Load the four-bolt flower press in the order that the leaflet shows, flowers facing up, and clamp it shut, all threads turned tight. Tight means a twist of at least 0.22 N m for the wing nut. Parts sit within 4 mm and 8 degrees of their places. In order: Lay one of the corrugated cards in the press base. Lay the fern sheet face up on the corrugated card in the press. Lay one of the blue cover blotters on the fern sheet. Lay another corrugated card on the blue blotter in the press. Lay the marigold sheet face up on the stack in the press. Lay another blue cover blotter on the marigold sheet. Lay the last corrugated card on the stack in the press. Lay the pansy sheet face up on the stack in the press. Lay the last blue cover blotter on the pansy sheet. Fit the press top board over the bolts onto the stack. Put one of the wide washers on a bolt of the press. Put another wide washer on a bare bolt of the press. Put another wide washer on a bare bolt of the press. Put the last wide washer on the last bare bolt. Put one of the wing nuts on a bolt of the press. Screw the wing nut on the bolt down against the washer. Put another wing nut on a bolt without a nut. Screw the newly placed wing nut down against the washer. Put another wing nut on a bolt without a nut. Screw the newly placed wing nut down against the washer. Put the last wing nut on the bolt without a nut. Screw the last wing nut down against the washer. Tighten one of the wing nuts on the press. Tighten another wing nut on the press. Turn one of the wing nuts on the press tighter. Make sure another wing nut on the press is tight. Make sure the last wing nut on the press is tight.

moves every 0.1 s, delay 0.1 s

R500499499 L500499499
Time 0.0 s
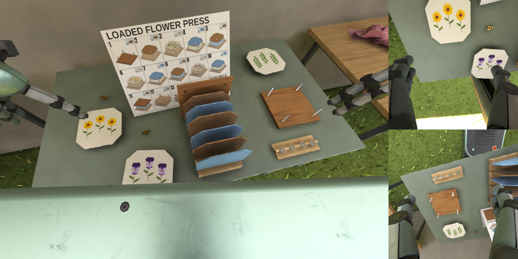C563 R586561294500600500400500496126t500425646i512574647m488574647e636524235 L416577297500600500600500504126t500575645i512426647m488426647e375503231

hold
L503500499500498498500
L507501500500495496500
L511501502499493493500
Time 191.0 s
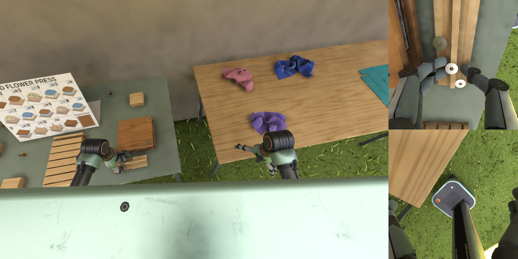C563 R569679299501600500577500436126t500402630i512596633m488596632e580624221 L409696299500600500518500402018t500518645i512483646m488483647e408621221

Lt500492497i500506498m500507498
Lm500507498
hold
hold
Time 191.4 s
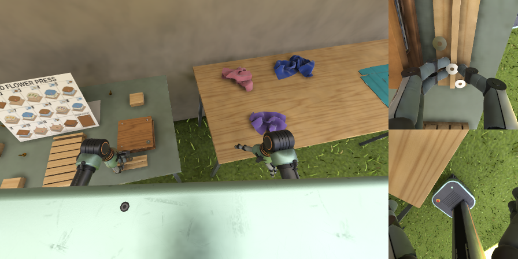C563 R569678299501600500577500436126t500402630i512596633m488596632e580624221 L409696299500600500519500402013t500516644i512486645m488484646e409621221

L500490499i500503499
L500476500
L500459502500499500500
L503451507500498500500
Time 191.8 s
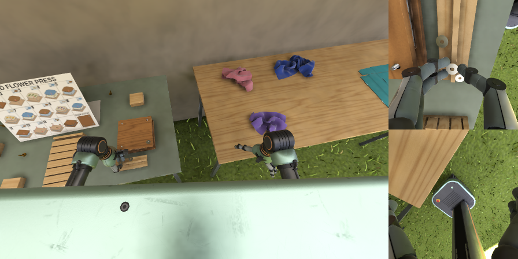C563 R569678299501600500577500436126t500402630i512596633m488596632e580624220 L409689299500600500519500402013t500516644i512487645m488484646e406620221

L510459524500498500500
L516474541500498500500
L520486552499498500500
L521495556499498500500
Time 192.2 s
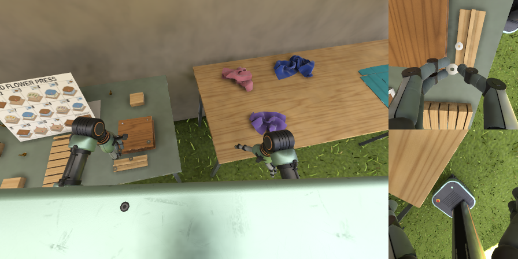C563 R569678299501600500577500436126t500402630i512596633m488596632e580624221 L414674313500600501522501402013t500516644i512487645m488484646e407622230

L521499555500498500500
L521499555501498500500
L520499554
L519502551501498500500
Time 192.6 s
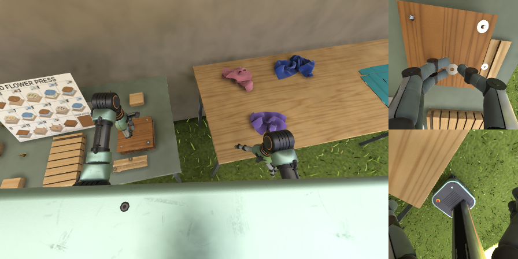C563 R569678299501600500577500436126t500402630i512596633m488596632e580624220 L423674337500600500525500403013t500516644i512487645m488484646e424626255

L517514545
L514523535501498500500
L508517518
L502505504
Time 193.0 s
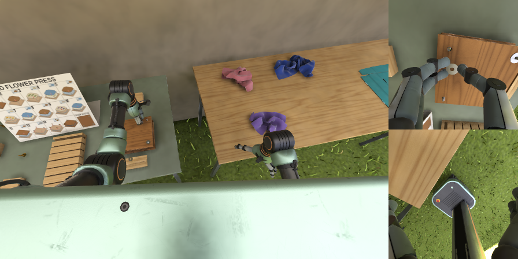C563 R569679299501600500577500436126t500402630i512596633m488596632e580624220 L429681355500600500527499404013t500516644i512487645m488484646e434620274

L499500498
hold
hold
hold
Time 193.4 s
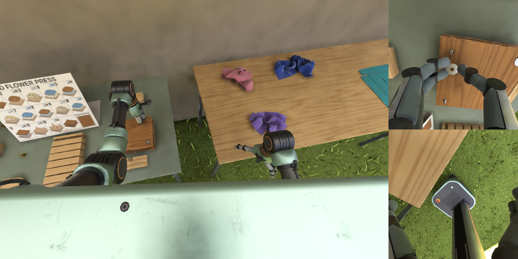C563 R569678299501600500577500436126t500402630i512596633m488596632e580624220 L430681355500600500527500404013t500516644i512487645m488484646e434619276

hold
L500500500
hold
hold
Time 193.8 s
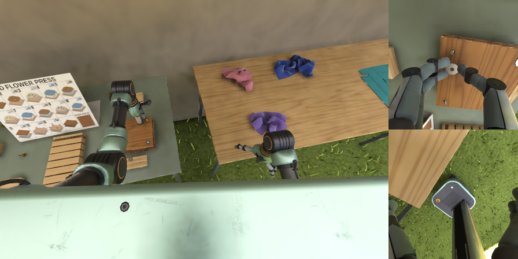C563 R569678299501600500577500436126t500402630i512596633m488596632e580624220 L429682355500600500527500404013t500516644i512487645m488484646e434619275

hold
L506500501
L512502503
L514502504500500501500
L512503504
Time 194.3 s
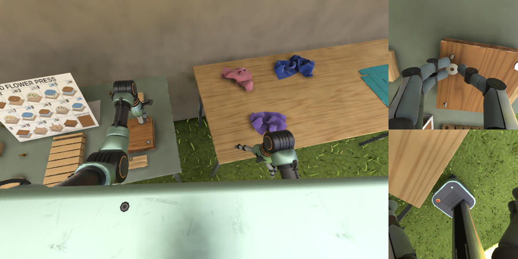C563 R569678299501600500577500436126t500402630i512596633m488596632e580624220 L431682356501600500527500404013t500516644i512487645m488484646e436619277

L507503502
L502504499
hold
hold
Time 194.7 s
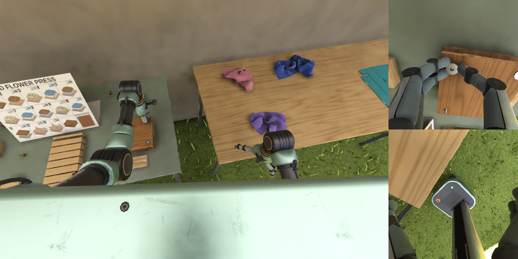C563 R569679299500600500577500436126t500402630i512596633m488596632e580624220 L435684357499600500527500404013t500516644i512487645m488484646e438618278

hold
hold
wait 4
Lt500497499i500501500m500503499
Lt500499500i500501500m500501500
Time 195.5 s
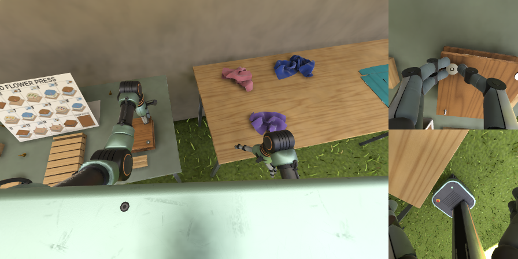C563 R569678299501600500577500436126t500402630i512596633m488596632e580624220 L435684357500600500527500404013t500516644i512487645m488484646e439618278

Lt500502500i500498500m500498500
Lt500503500i500497500m500497500
Lt500504500i500496500m500496500
hold
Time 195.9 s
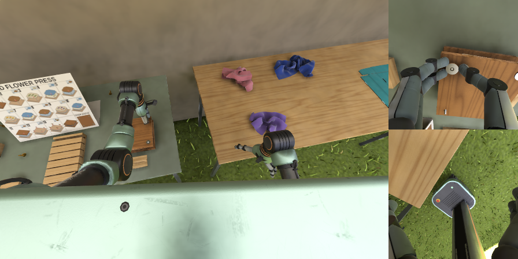C563 R569678299501600500577500436126t500402630i512596633m488596632e580624220 L435684357500600500527500404018t500518645i512484646m488482646e439618278

Lt500502500i500496500
Lt500502500
L500490499m500499500
L500474499
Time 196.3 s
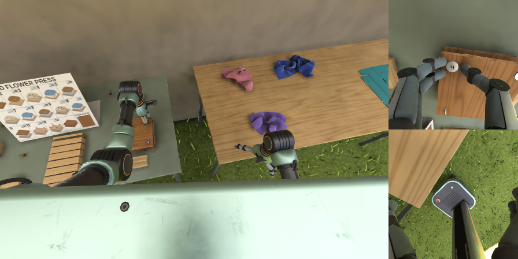C563 R569678299501600500577500436126t500402630i512596633m488596632e580624220 L435684357500600500527500404024t500521645i512480646m488480646e439618278

L500471499t500501501i500499501
L500484498i500499501
hold
L499500499499500500500
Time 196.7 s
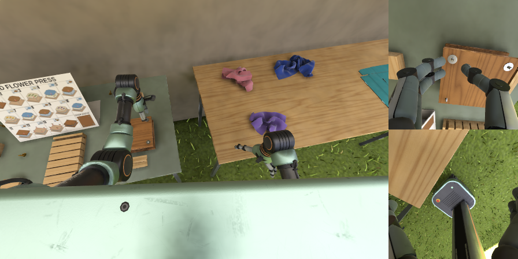C563 R569678299501600500577500436126t500402630i512596633m488596632e580624220 L435675357500600500527501404026t500522646i512479647m488479646e439619277

hold
hold
L500499499t500503501i500497501m500497502
Lt500515504i500485503m500484504
Lt500530504i500466504m500466504
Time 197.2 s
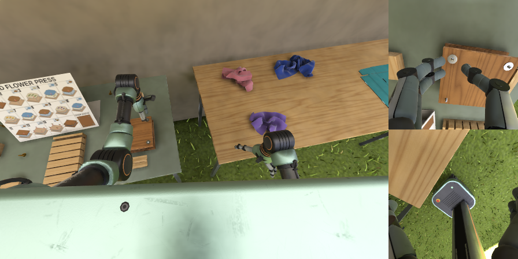C563 R569678299501600500577500436126t500402630i512596633m488596632e580624220 L435675357500600500527500404027t500523646i512479647m488479647e439618278

Lt500543500i500459500m500459500
Lt500538496i500462496m500462496
Li500476495
Lt500511497m500488497
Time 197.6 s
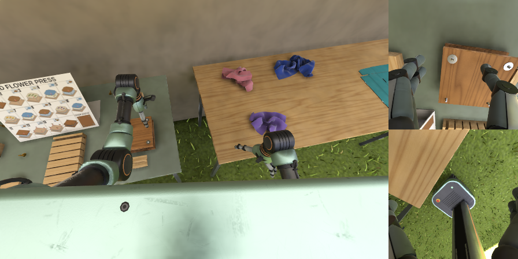C563 R569678299501600500577500436126t500402630i512596633m488596632e580624220 L435675357500600500527500404097t500558650i512444650m488444650e439618278

Lt500505499
hold
hold
L510499476500489500500t500491500i500509500m500508500
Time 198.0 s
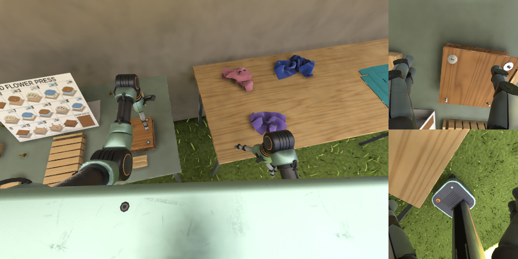C563 R569678299501600500577500436126t500402630i512596633m488596632e580624220 L435675357500600500527500404126t500576646i512426646m488426647e439618278

L520499452500478500500t500487500i500513500m500512500
L521499441500473500500i500512500m500511500
L517498440500473500500t500491499i500511499m500510499
L507499440500472500500t500493500i500512500m500511500
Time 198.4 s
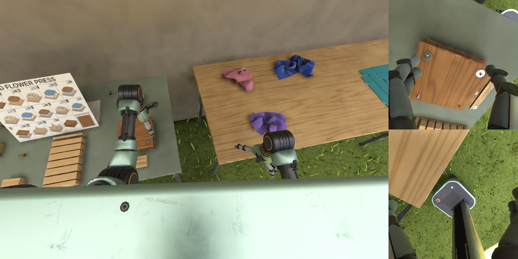C563 R569678299501600500577500436126t500402630i512596633m488596632e580624220 L442675341500600500552500415109t500564646i512438647m488437647e444626262

L497500442500472500500t500494500i500512500m500511500
L487502442499471499500t500494500i500513498m500512500
L477504446499471499500t500493500i500512494m500511497
L466512459500469500500t500492499i500513488m500511492
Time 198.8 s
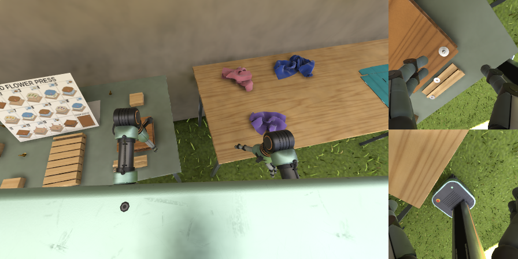C563 R569679299500600500577500436126t500402630i512596633m488596632e579624220 L441675316500600500583500444088t500556646i512452646m488450647e445630237

L457522474500467500500t500492500i500513487m500513486
L454529494499469500500t500491497i500511490m500512487
L456530508499473500500t500491493i500510495m500511491
L473518510500484500500t500490489i500508498m500510496
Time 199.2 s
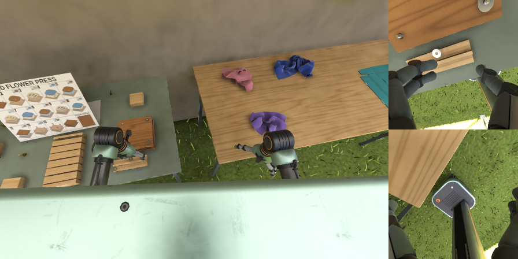C563 R569678299500600500577500436126t500402630i512596633m488596632e580624221 L427682304500600500598500482064t500548646i512468634m488465636e423627226

L491505504t500487486m500503499
Lt500489490m500504500
Lt500492495i500501500
Lt500494499
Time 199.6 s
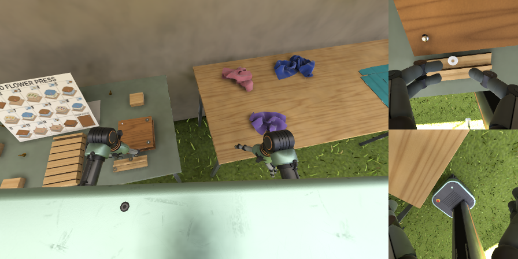C563 R569679299501600500577500436126t500402630i512596633m488596632e580624220 L418689307500600500600500502038t500531631i512477631m488474631e417626227

Lt500498501m500501500
Lt500496500m500501500
L500500500
hold
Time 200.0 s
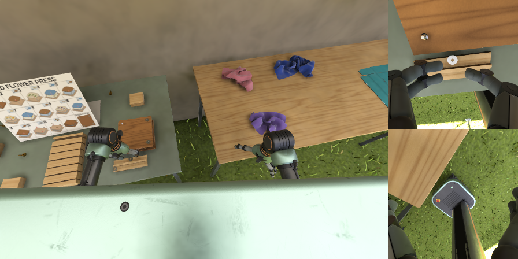C563 R569678299501600500577500436126t500402630i512596633m488596632e580624221 L418689307500600500600500501033t500527630i512477631m488476631e417626228

hold
L500513499
L500527499
L500526499
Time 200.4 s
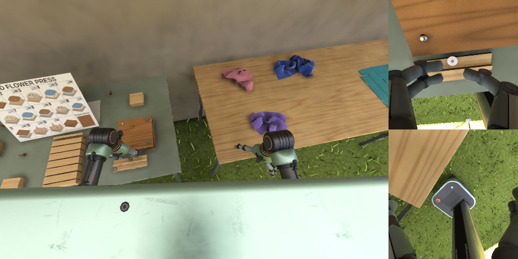C563 R569678299501600500577500436126t500402630i512596633m488596632e580624221 L418692307500600500600500502030t500524630i512477631m488477631e418626228

L500519500
L500509500
hold
hold
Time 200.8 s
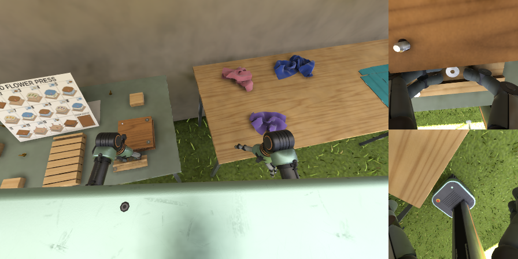C563 R569678299501600500577500436126t500402630i512596633m488596632e580624220 L418700307500600499600500501030t500524630i512477631m488477631e421627229

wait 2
L500500499t500496500i500505500m500505500
hold
Li500505500m500505500
Lt500497500i500505500m500505500
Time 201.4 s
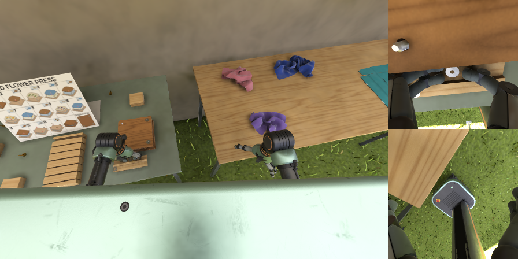C563 R569679299501600500577500436126t500402630i512596633m488596632e580624220 L418700307500600500600500501024t500521630i512480631m488480631e421627229

L500499499t500497500i500505500m500505500
Lt500497500i500505500m500505500
Lt500497500i500505500m500505500
Lt500496500i500505500m500505500
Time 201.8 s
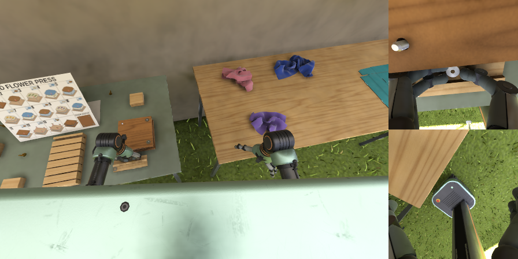C563 R569678299501600500577500436126t500402630i512596633m488596632e580624220 L418700307500600500600500501015t500518630i512486631m488486631e421627229

Lt500501500i500505500m500500499
Lt500499499i500501499m500501499
Lt500497497i500502498m500503498
Lt500494497i500502498m500504498
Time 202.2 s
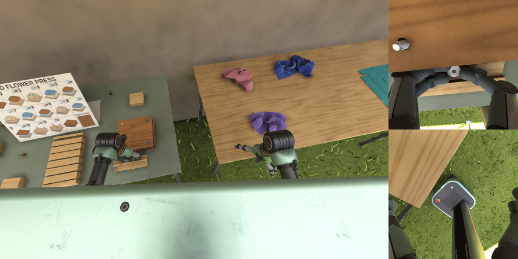C563 R569678299501600500577500436126t500402630i512596633m488596632e580624221 L418700307500600500600500501013t500518630i512489631m488487631e420627229

Lm500505498
Lt500493497i500503498
Lm500506498
hold
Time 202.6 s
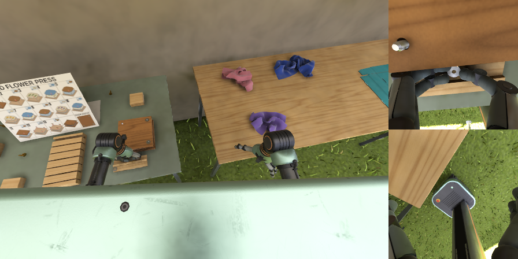C563 R569678299501600500577500436126t500402630i512596633m488596632e580624220 L418700307500600500600500501013t500518630i512489630m488487631e420627229

Li500504498
L500498499
L500494499
L500490499
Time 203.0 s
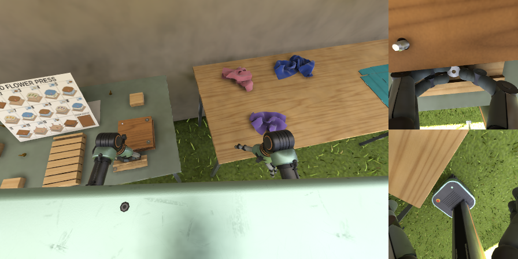C563 R569679299501600500577500436126t500402630i512596633m488596632e580624220 L418700307500600500600500501012t500517630i512489631m488487631e420627229

L500488499
L499479500
L498464500
L496455502
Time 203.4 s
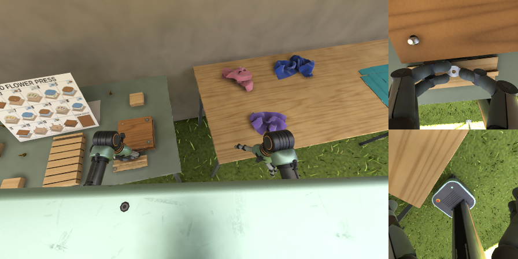C563 R569678299501600500577500436126t500402630i512596633m488596632e580624220 L418696307500600500600500501012t500517630i512489631m488487631e419626228

L491454505
L484474511500501500500
L477508516
L479523514
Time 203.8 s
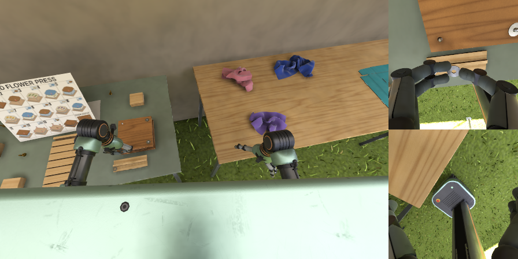C563 R569678299501600500577500436126t500402630i512596633m488596632e580624221 L414678310500600500600500501012t500517630i512489631m488487631e409623230

L489514507
L497502501
hold
hold
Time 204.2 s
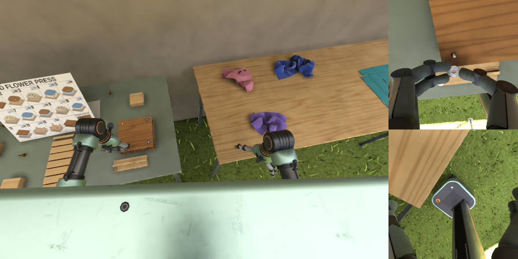C563 R569678299501600500577500436126t500402630i512596633m488596632e580624220 L408684313500600500600500501012t500517630i512489631m488487631e408623234

hold
L501501508
L501502515
L501504513500501500500
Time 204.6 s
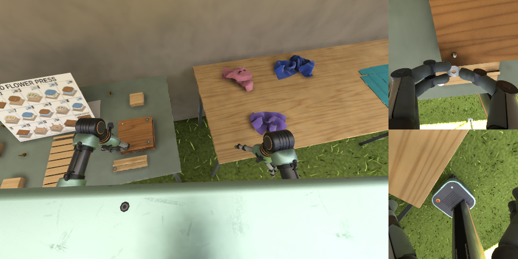C563 R569678299501600500577500436126t500402630i512596633m488596632e580624221 L408684314500600500600500501012t500517630i512489631m488487631e408623236

L500505507
L500505502
L500505499
hold
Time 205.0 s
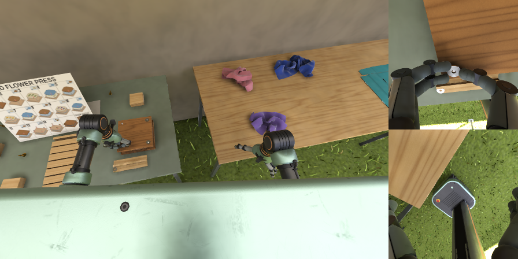C563 R569679299501600500577500436126t500402630i512596633m488596632e580624220 L408686319500600500600500500012t500517630i512489631m488487631e411624239

hold
L501500499
hold
Lt500495497i500502499m500505497
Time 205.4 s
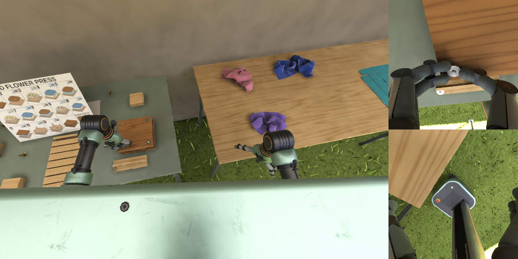C563 R569678299501600500577500436126t500402630i512596633m488596632e580624220 L408687319500600500600500500012t500517630i512489631m488487631e411624240

Lt500498499i500501500m500502499
Lt500501500i500499500m500499500
Lt500502500i500498500m500498500
Lt500504500i500496500m500496500
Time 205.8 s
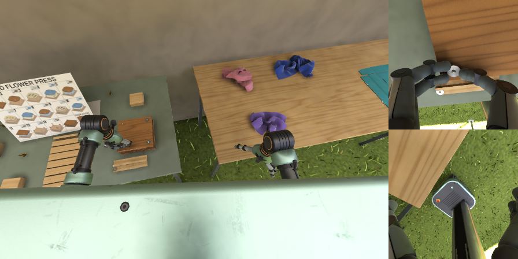C563 R569678299501600500577500436126t500402630i512596633m488596632e580624220 L408687319500600500600500500013t500518630i512488631m488486631e411624240

L500499499t500508500i500490500m500491500
Lt500506500i500490500
hold
Lt500500499m500497499
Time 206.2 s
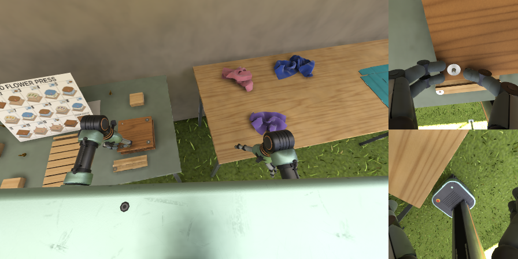C563 R569678299501600500577500436126t500402630i512596633m488596632e580624220 L408687319500600500600500500028t500524630i512479631m488479631e411624240

Lm500499499
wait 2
L500496499
L500482499
L500470499
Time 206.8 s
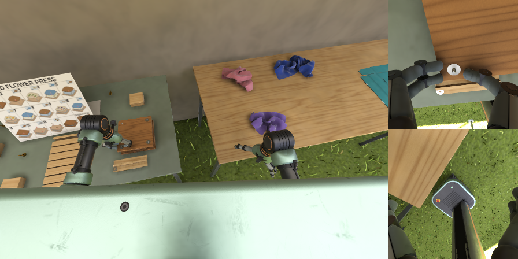C563 R569678299501600500577500436126t500402630i512596633m488596632e580624220 L408687319500600500600500500030t500524629i512477631m488477631e411624240

L500477499
hold
L500498499
hold
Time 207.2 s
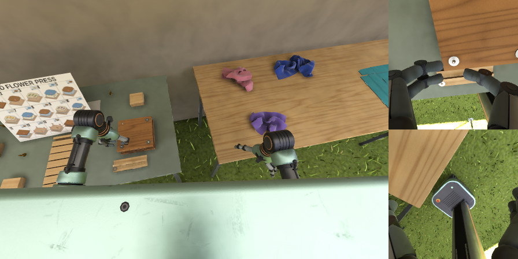C563 R569678299501600500577500436126t500402630i512596633m488596632e580624220 L408679319500600500600500500030t500524629i512477631m488477631e408623239

L500500496500499500500
L495506482501496500500
L489512468501493500500
L487515460500492500500
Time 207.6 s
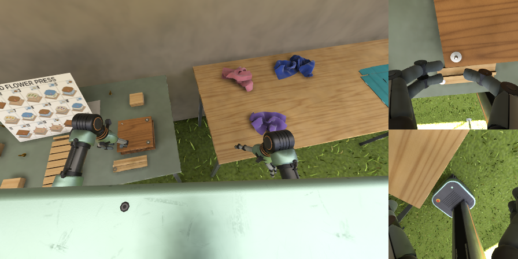C563 R569679299500600500577500436126t500402630i512596633m488596632e580624220 L406681314500600500600500504030t500524629i512477631m488477630e406622236

L487516459500492500500
L488516461500492500500
L489514464500492500500
L493508477500495500500
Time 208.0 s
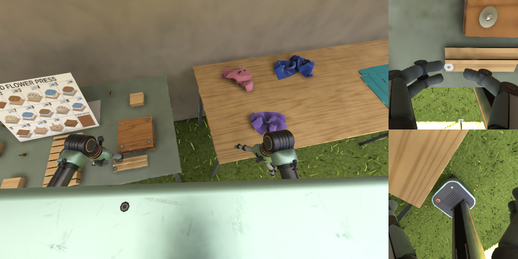C563 R569678299501600500577500436126t500402630i512596633m488596632e580624221 L402687299500600500599500515030t500524629i512477631m488477630e397615221

L498502492
hold
hold
L501513500
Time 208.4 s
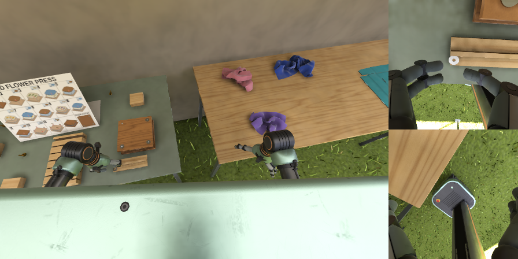C563 R569678299501600500577500436126t500402630i512596633m488596632e580624221 L400689293500600500598500519030t500524629i512477631m488477631e393611216

L502527500
L503527500
L502519499500500500500
L500509499
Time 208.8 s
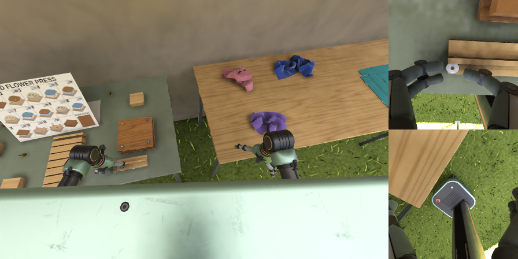C563 R569678299501600500577500436126t500402630i512596633m488596632e580624221 L400699293500600500598500519030t500524629i512477631m488477630e400616217

L500502499
Lt500500501
hold
Lt500496501i500504500m500504500
Lt500495500i500505500m500505500
Li500505500m500505500
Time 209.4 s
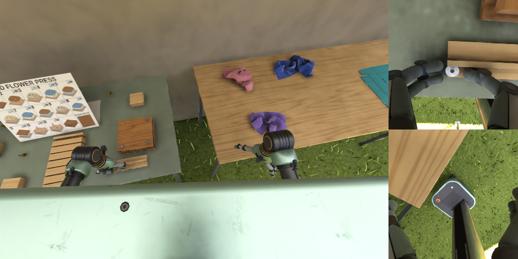C563 R569678299501600500577500436126t500402630i512596633m488596632e580624221 L400700293500600500598500519028t500523629i512478631m488478630e401617218

Lt500497500i500505500m500505500
Lt500498500i500505500m500505500
Lt500498500i500505500m500505500
Lt500497500i500500499m500505500
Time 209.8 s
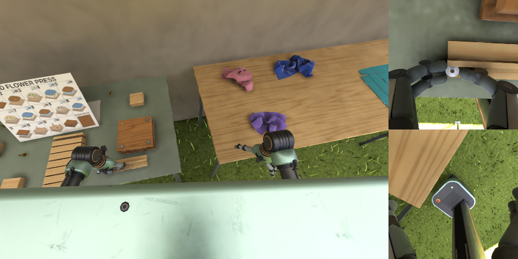C563 R569678299501600500577500436126t500402630i512596633m488596632e580624221 L400701293500600500598500519018t500519629i512484631m488484631e401617218

Lt500496500i500499499m500505500
Lm500502500
Lt500501500i500502500m500501499
Lt500499499i500504499m500503498
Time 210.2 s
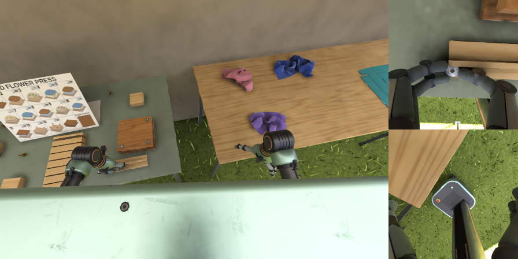C563 R569678299501600500577500436126t500402630i512596633m488596632e580624221 L400701293500600500598500519013t500516629i512484630m488487631e401617218

Lt500498498i500505499m500504498
Lt500498499i500503499m500503499
Lt500497499i500504499
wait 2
L501495500m500503498
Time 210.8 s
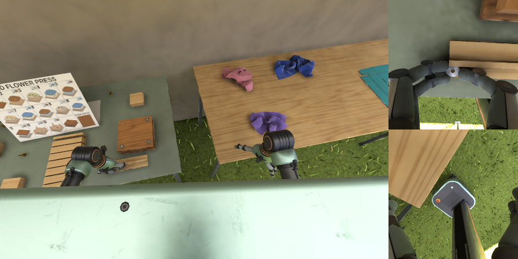C563 R569678299501600500577500436126t500402630i512596633m488596632e580624221 L400701293500600500598500519012t500516629i512485631m488488631e401617218

L501490500
L500486501t500495498i500505498m500504498
L500481505500499500500
L501471518500498500500t500495497m500503499
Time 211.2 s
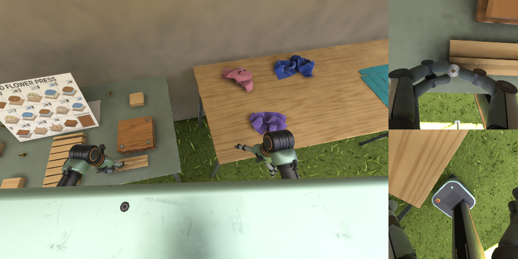C563 R569678299501600500577500436126t500402630i512596633m488596632e580624221 L400696294500600500598500519012t500516630i512486631m488489630e399615217

L503461533500496500500
L503457541500495500500
L504459543499495500500
L505468547499494500500t500494497
